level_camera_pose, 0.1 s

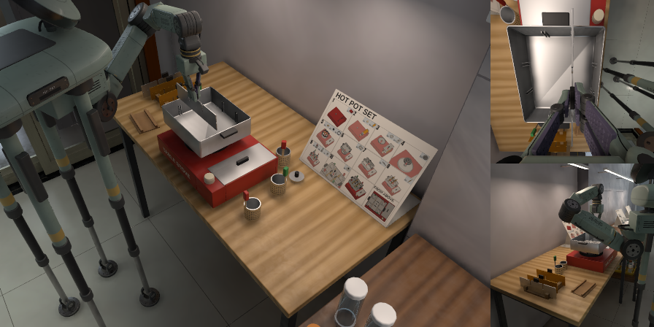R -170 781 1183, 1 100 -1, -79 0 -61, 7. Base. Camera 1080, 0 68 73, 100 0 0
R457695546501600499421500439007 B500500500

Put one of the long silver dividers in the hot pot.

R457698546500600500421500439000
